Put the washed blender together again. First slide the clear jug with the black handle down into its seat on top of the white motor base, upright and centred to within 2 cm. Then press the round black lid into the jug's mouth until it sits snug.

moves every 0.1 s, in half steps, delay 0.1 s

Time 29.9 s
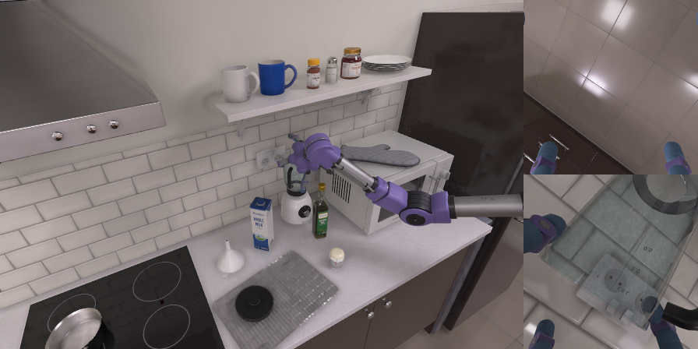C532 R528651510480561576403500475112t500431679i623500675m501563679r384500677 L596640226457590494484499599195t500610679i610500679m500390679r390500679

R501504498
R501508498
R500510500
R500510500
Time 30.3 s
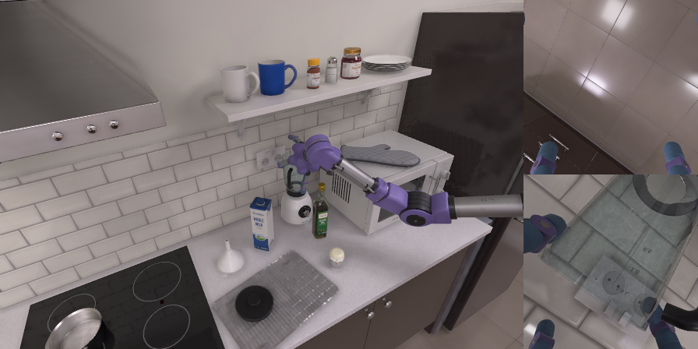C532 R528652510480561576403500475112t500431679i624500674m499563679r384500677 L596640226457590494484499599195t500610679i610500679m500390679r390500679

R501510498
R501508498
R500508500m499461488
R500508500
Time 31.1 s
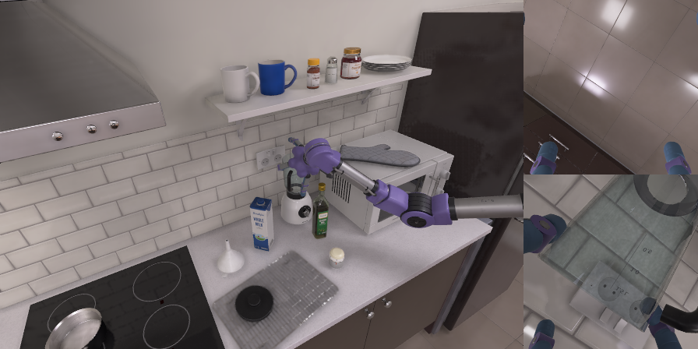C532 R528655510480561576403500475112t500432679i624500674m499563679r384500677 L596640226457590494484499599195t500610679i610500679m500390679r390500679

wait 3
R500500500t500522496m500467491
Rt500518497i506500496m500470492r499500499
Rt500498502i511500492m500496501r493500495
Rt500463498i512500491m500534500r484500490
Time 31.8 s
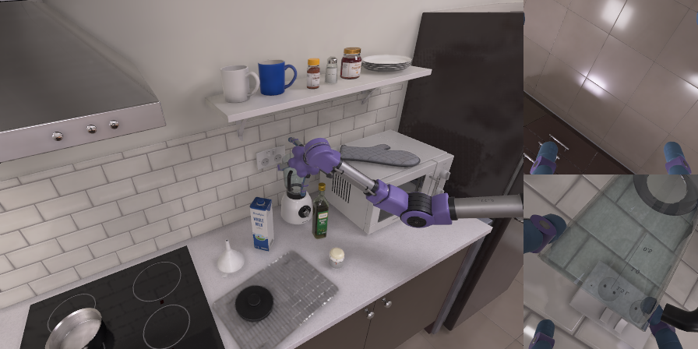C532 R528655510480561576403500475113t500431679i624500674m499563679r384500677 L596640226457590494484499599195t500610679i610500679m500390679r390500679

Rt500440485i514500489m500564489r481500487
Rt500449485i511500490m500567483r484500488
Rt500467483i509500491
Ri502500496m500521489
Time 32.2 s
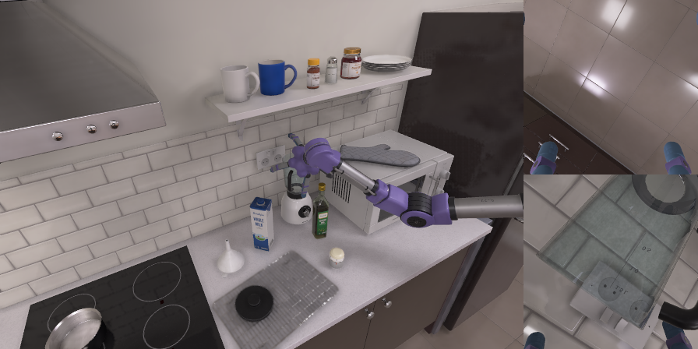C532 R528655510480561576403500475196t500377669i634500668m500618673r366500665 L596640226457590494484499599195t500610679i610500679m500390679r390500679

Rt500489492i503500496
Rm500504497
hold
Rt500503502i499500500m500499500r502500501
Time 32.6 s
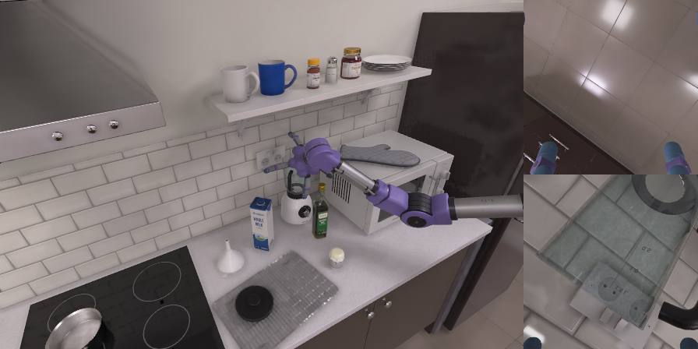C532 R528655510480561576403500475196t500363659i638500662m500638662r363500662 L596640226457590494484499599195t500610679i610500679m500390679r390500679

R501498494t500515512i487500507m500487507r513500508
R502496483t500514511m500487508r513500508
R503490461t500511509i488500507m500488507r512500507
R504486440t500509506i489500507m500490507r511500507
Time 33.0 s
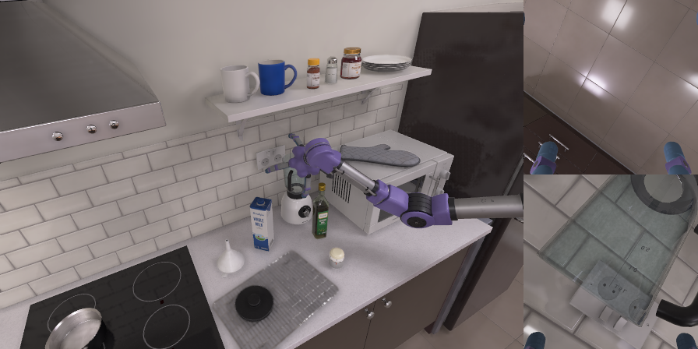C532 R528654507480561576403500475196t500376670i627500668m500627668r374500669 L596640226457590494484499599195t500610679i610500679m500390679r390500679

R501484419t500507505i488500508m500486508r513500508
R494486402t500508505i489500507m500487508r512500507
R487488394501498498500t500508505i489500506m500487506r512500505
R481490391501496498500t500508503i488500503m500489503r511500502
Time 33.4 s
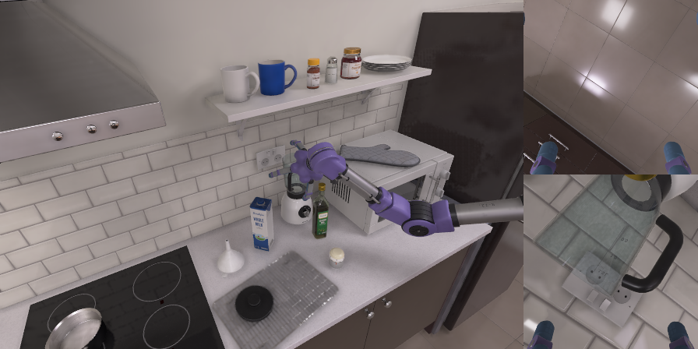C532 R528651489480561576403500474196t500386676i614500676m500613677r388500677 L596640226457590494484499599195t500610679i610500679m500390679r390500679

R476496393504488495500t500507502i489500502m500490501r510500501
R471502395508478493500t500506500i487500500m500488500r513500500
R467508402511470490500t500506500i488500500m500488500r512500500
R466510410511468490500t500506500i488500500m500488500r512500500
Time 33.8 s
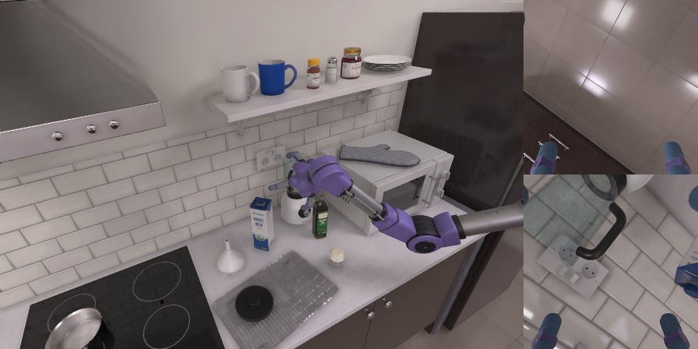C532 R523650470475559576406504466187t500394679i601500679m500600679r400500679 L596640226457590494484499599195t500610679i610500679m500390679r390500679

R467514417511468490500t500510500i488500500m500488500r512500500
R468514423512468493500t500510500i488500500m500488500r512500500
R468516429512466493500t500510500i488500500m500488500r512500500
R467518435511466490500t500509500i488500500m500488500r512500500
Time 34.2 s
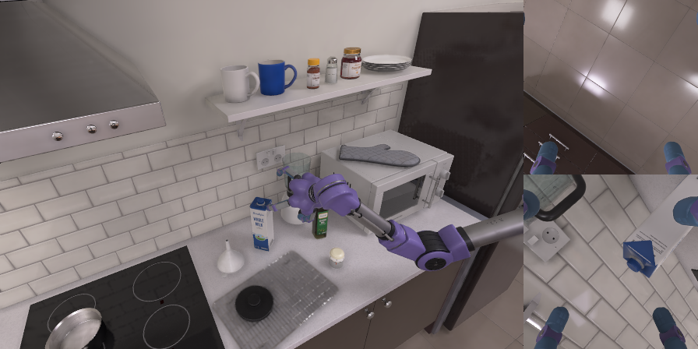C532 R516653452461555574417514446160t500406679i586500679m500585679r416500679 L596640226457590494484499599195t500610679i610500679m500390679r390500679

R468518438511466490500t500509500i488500500m500488500r512500500
R467520440513466491500t500510500i488500500m500488500r512500500
R466522441512466493500t500510500i488500500m500488500r512500500
R467524444511468492500t500511500i488500500m500488500r512500500
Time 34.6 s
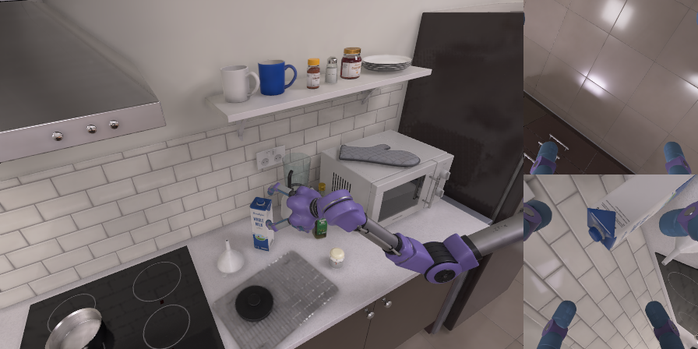C532 R507657436446552566437527427131t500419679i569500679m500569679r432500679 L596640226457590494484499599195t500610679i610500679m500390679r390500679

R467524444511466492500t500510500i488500500m500488500r512500500
R466524446513466491500t500512500i488500500m500488500r511500500
R465528448513466491500t500512500i495500500m500495500r505500500
R463530447511466490500t500512500i495500500m500495500r504500500
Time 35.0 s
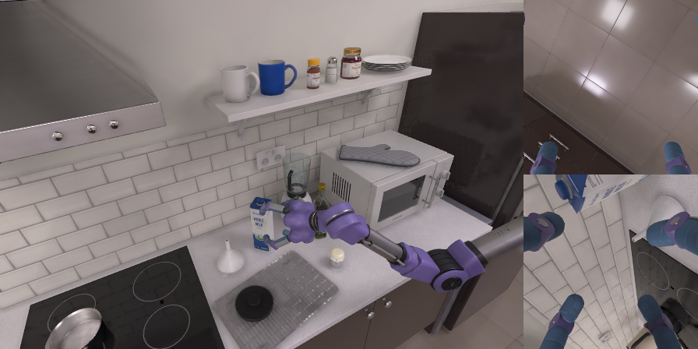C532 R500662424435550556458538417103t500433679i555500679m500555679r445500679 L596640226457590494484499599195t500610679i610500679m500390679r390500679

R464532450511466492500t500512500i497500500
R463536449511466492500t500503499i494500499m500494499r506500499
R463540449511466492500t500510497i482500495m500482495r518500495
R461544448511466490500t500505499i495500499m500494499r505500499
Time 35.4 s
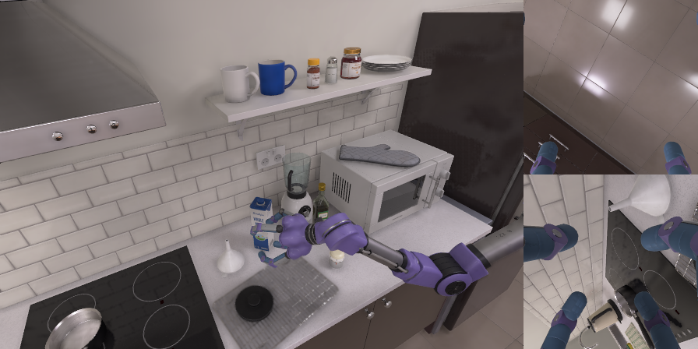C532 R491669413426551544482547414087t500444679i550500678m500550678r450500678 L596640226457590494484499599195t500610679i610500679m500390679r390500679

R460552450513466491500t500512498i489500497m500488497r511500497
R458560449512466493500t500499502i510500503m500510503r490500503
R460572450511468492500
R462582455509470491500
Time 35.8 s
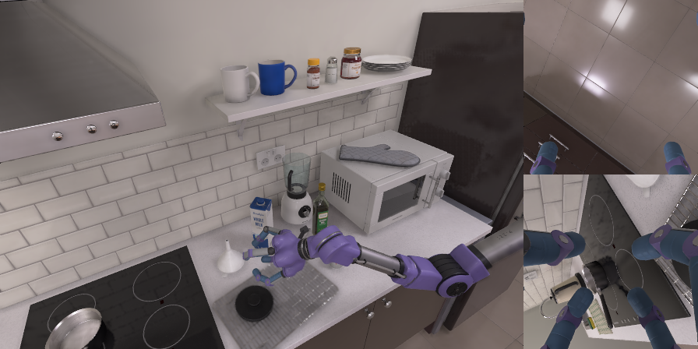C532 R482681401421553530506556417073t500452678i545500677m500544677r456500677 L596640226457590494484499599195t500610679i610500679m500390679r390500679

R468584465507476495500
R479576479504486497500
R492560489
R497540496500498500500
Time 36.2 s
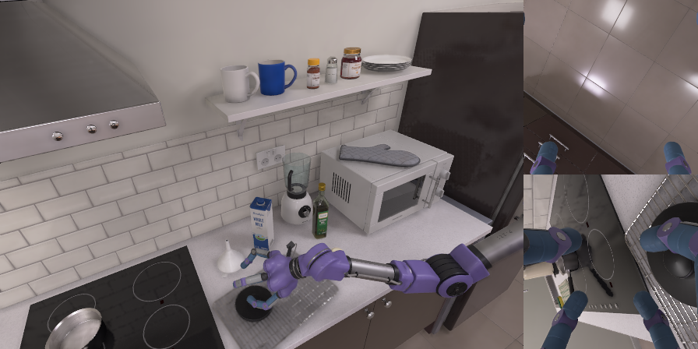C532 R477697395419555521520559422083t500449679i551500679m500551679r449500679 L596640226457590494484499599195t500610679i610500679m500390679r390500679

R500522500
hold
hold
hold
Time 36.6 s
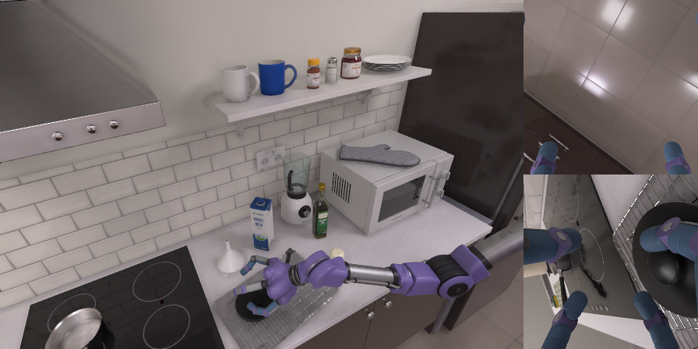C532 R476701394419555521520559422083t500449679i551500679m500551679r449500679 L596640226457590494484499599195t500610679i610500679m500390679r390500679

R503510499
R503520499
R503526499
R503522499
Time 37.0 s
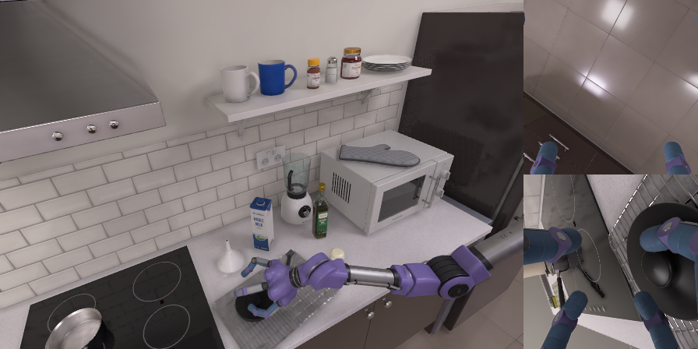C532 R477704394419555521520559422083t500449679i551500679m500551679r449500679 L596640226457590494484499599195t500610679i610500679m500390679r390500679

R503520499
R500516500
R500510500
Rm501501500
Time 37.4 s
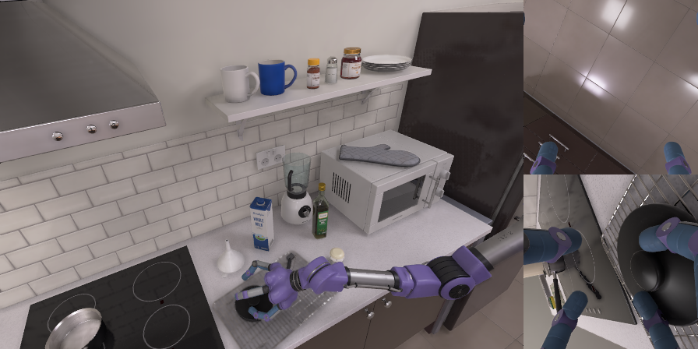C532 R477707394419555521520559422082t500449679i550499679m499550679r449500679 L596640226457590494484499599195t500610679i610500679m500390679r390500679

R500506500
Ri502502500m502502500
hold
R500508500t500513500i489501500m501489500r512500500
R502510501
R504512500t500513500i489501500m501488500r513500500
R504508500i501502500m501500500r506500500
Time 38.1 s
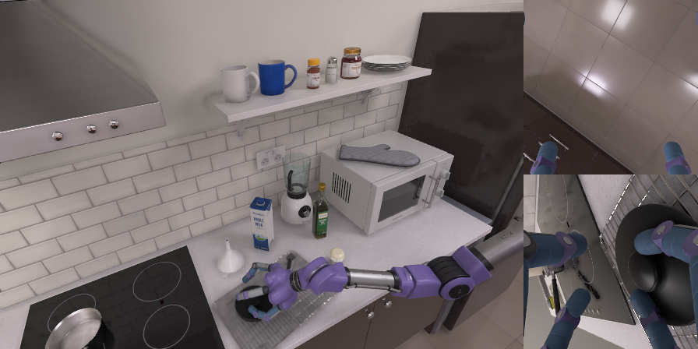C532 R477708394419555521521559422063t500460679i542498679m498542679r458500679 L596640226457590494484499599195t500610679i610500679m500390679r390500679

R503508499t500504500r505500500
Rt500502498i495503498m503495498r503500498
Rt500505497i490503497m503490497r507500497
Rt500506497i488503496m503487496r509500496
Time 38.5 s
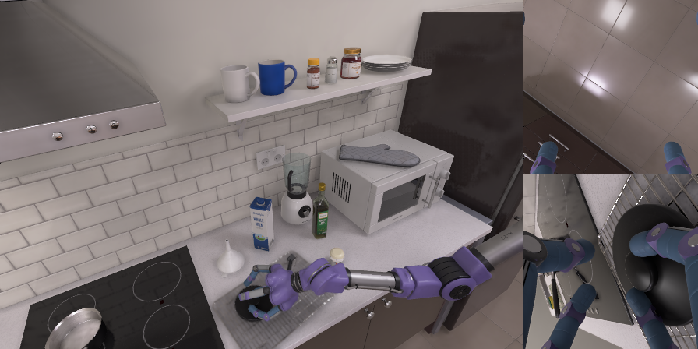C532 R478708394419555521520559422056t500465679i541497678m497541679r464500679 L596640226457590494484499599195t500610679i610500679m500390679r390500679

Rr507500497
Rt500502499
hold
R500498500
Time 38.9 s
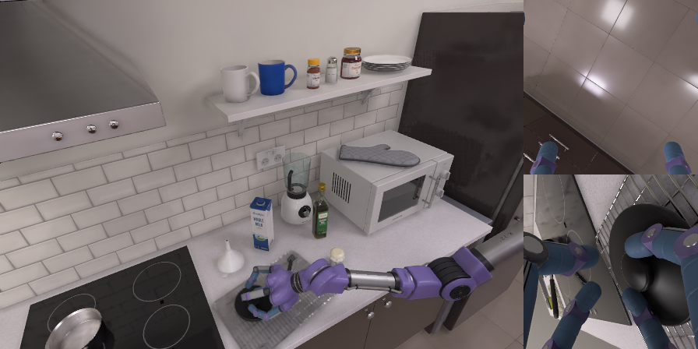C532 R478709394419556521521559422047t500471676i538494677m495537678r472500675 L596640226457590494484499599195t500610679i610500679m500390679r390500679

R500490500
R499478502
R499454502
R502432505
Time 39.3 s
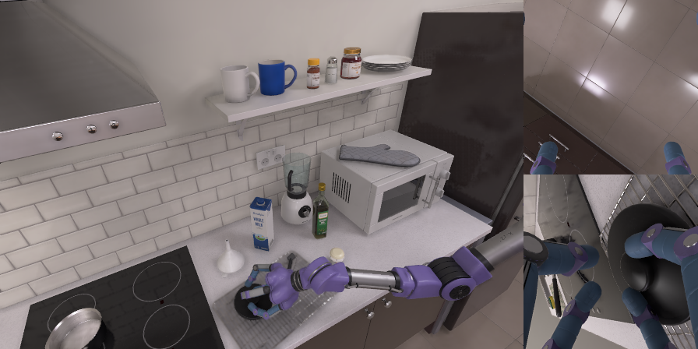C532 R478705394419555521520559422047t500471676i538494677m495537678r472500675 L596640226457590494484499599195t500610679i610500679m500390679r390500679

R504408511500502500500
R507398519500504500500
R510392525498506499500
R514394531499510497500
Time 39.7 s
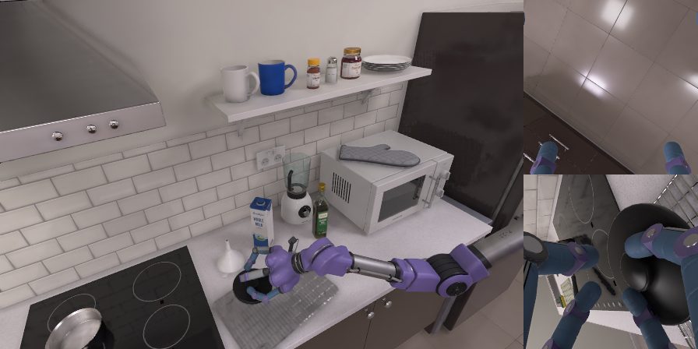C532 R479687397419555522519559421047t500471676i538494677m495537678r472500675 L596640226457590494484499599195t500610679i610500679m500390679r390500679

R514396540500514500500
R517400548500514500500
R521408557499516497500m505492497
R524410565499518497500
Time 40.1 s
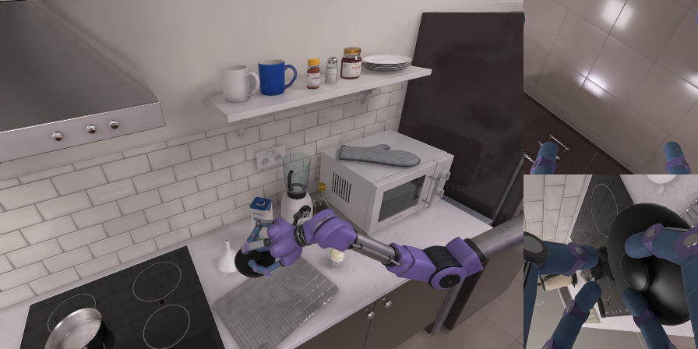C532 R483665406422555529512558420047t500471676i538494677m495537678r472500675 L596640226457590494484499599195t500610679i610500679m500390679r390500679

R527418568499518497500
R531424575501518498500
R533432580500520500500
R533436584500522500500
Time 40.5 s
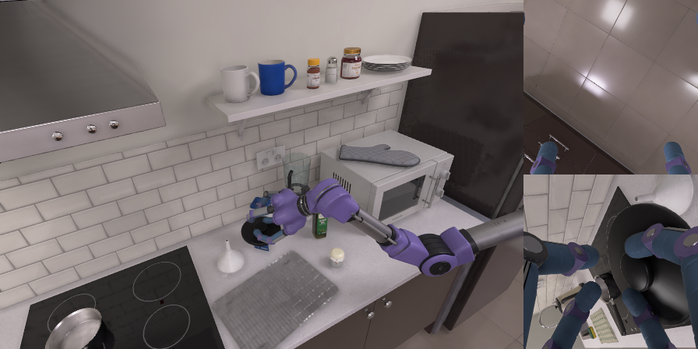C532 R489649422427557539502558419047t500471676i538494677m495537678r472500675 L596640226457590494484499599195t500610679i610500679m500390679r390500679

R534444590499522497500
R536448591499520497500
R537456593499520497500
R536460595500522500500
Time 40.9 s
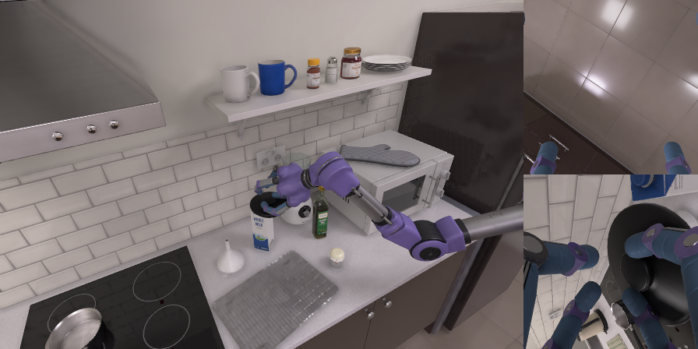C532 R497637441434558549490557419047t500471676i538494677m495537678r472500675 L596640226457590494484499599195t500610679i610500679m500390679r390500679

R537466598501522498500
R539470599499520497500
R540476601499520497500
R540482601500520500500
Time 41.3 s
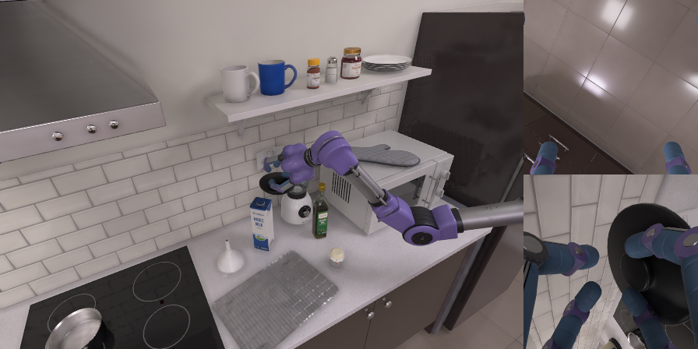C532 R505630462443559557478557421047t500471676i538494677m495537678r472500675 L596640226457590494484499599195t500610679i610500679m500390679r390500679

R540486601500518500500
R542490602500516500500
R541494604501516498500
R539500603499514497500
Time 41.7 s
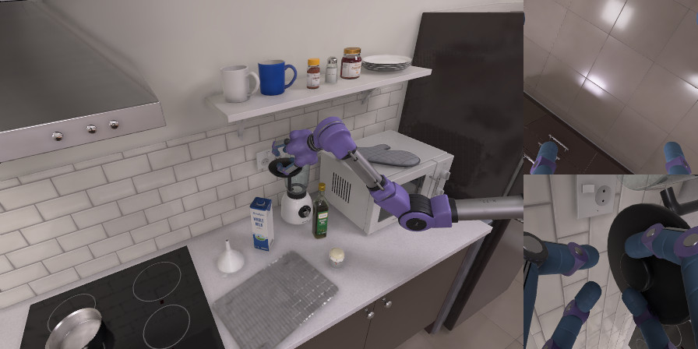C532 R514627484451559564469557424047t500471676i538494677m495537678r472500675 L596640226457590494484499599195t500610679i610500679m500390679r390500679

R539506603498514499500
R541512600500512500500
R537516589
R529518574
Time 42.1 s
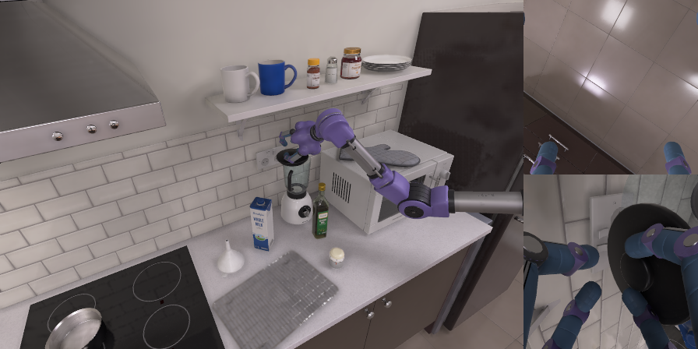C532 R523629505457560568462557427047t500471676i538494677m495537678r472500675 L596640226457590494484499599195t500610679i610500679m500390679r390500679

R520514550500502500500
R512512530
R506504512
R503502504
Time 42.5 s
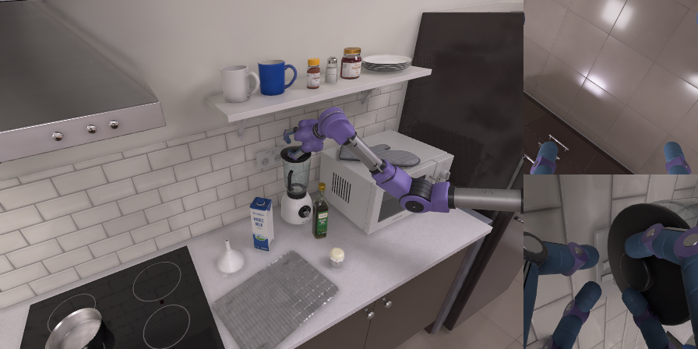C532 R527632515458560568462557427047t500471676i538494677m495537678r472500675 L596640226457590494484499599195t500610679i610500679m500390679r390500679

hold
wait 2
R500502500t500499501i493506498m505493498r498500501
R501506498502500501500i492506497m505492497r499500500
R501510498t500501500
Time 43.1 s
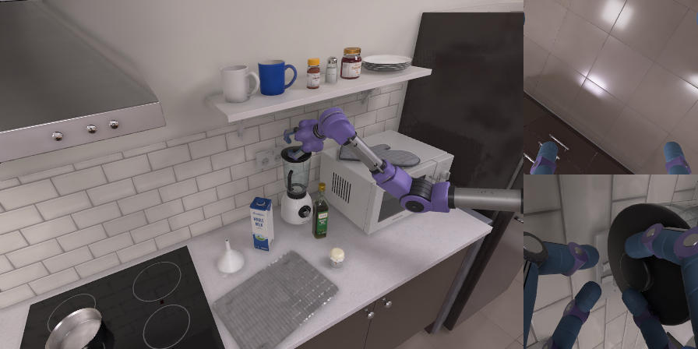C532 R527632515458560568462557427047t500470676i538494677m495537678r472500675 L596640226457590494484499599195t500610679i610500679m500390679r390500679

R502512496502500501500t500501500r501500500
R501512498502500501500t500501499
R501512498
R500510500
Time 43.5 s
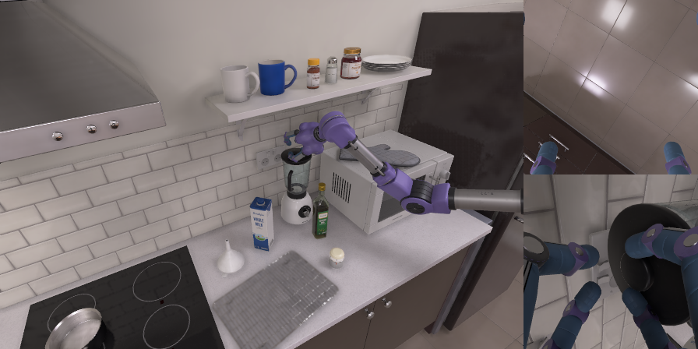C532 R527635515458558569461558428046t500471676i538495677m495537678r472500675 L596640226457590494484499599195t500610679i610500679m500390679r390500679

R500510500
R499512502498500499500
R499514502495500496500
R499514502494500495500
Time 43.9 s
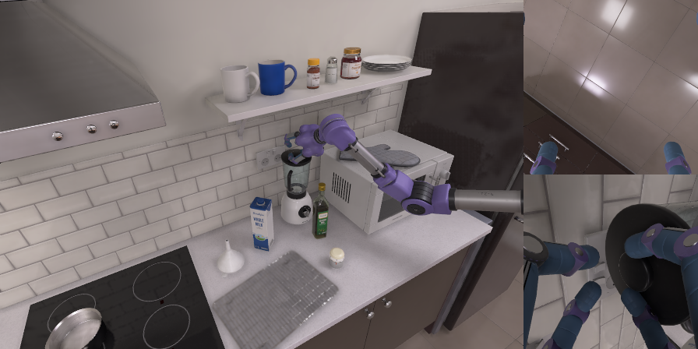C532 R527637515458559569462557428045t500471676i537494677m493536677r472500675 L596640226457590494484499599195t500610679i610500679m500390679r390500679

R499514502493500497500
R498514504493500497500
R498516504494500495500
R497518501494500495500
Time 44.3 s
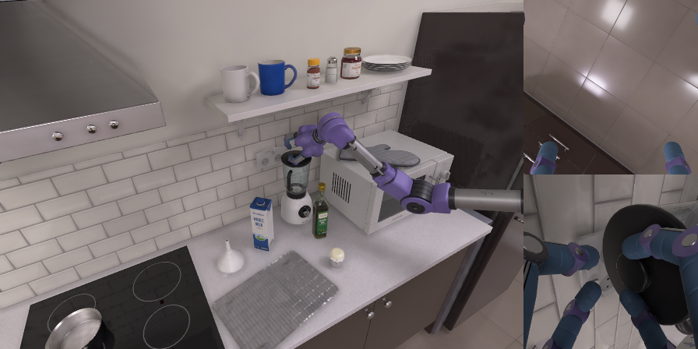C532 R527638515459563566463555425045t500471676i535493676m492535677r472500675 L596640226457590494484499599195t500610679i610500679m500390679r390500679

R496520503494500495500
R496522503
R496526503496500498500
R498530504
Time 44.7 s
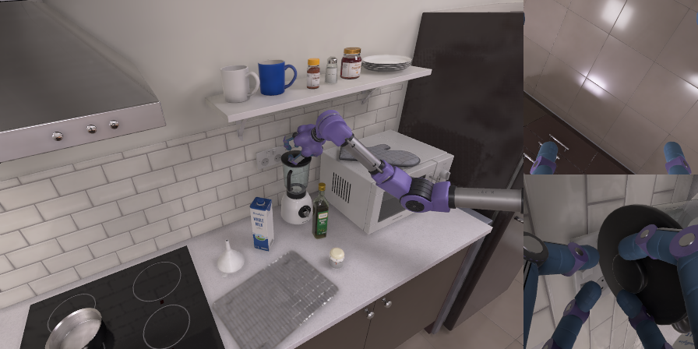C532 R527640515461567564464553423041t500471675i532490675m489532675r472500675 L597640226457590494484499599195t500610679i610500679m500390679r390500679

R496532505
R496534505i499511501
R495538506
R495542506
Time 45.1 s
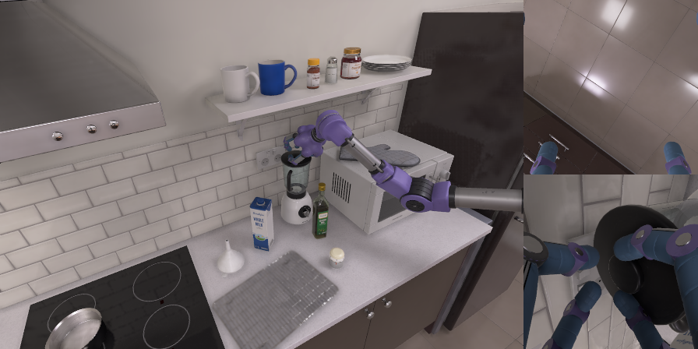C532 R528640514462568563464552422039t500471675i529488674m487530675r472500675 L597640226457590494484499599195t500610679i610500679m500390679r390500679

R495544506
R494548508
R492550507
R496504503500500500500
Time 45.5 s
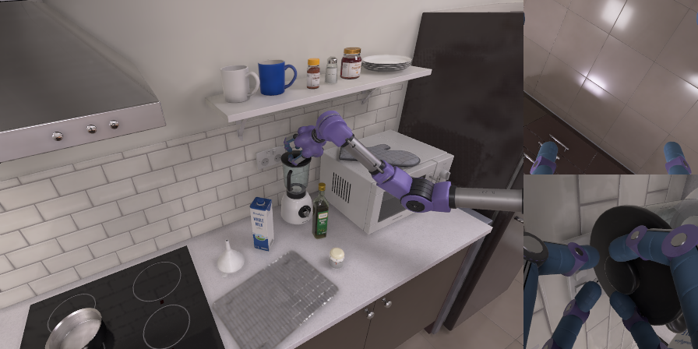C532 R528641514462568562464551422037t500471675i526485673m484527674r472500675 L597640226457590494484499599195t500610679i610500679m500390679r390500679

hold
hold
hold
R498512504
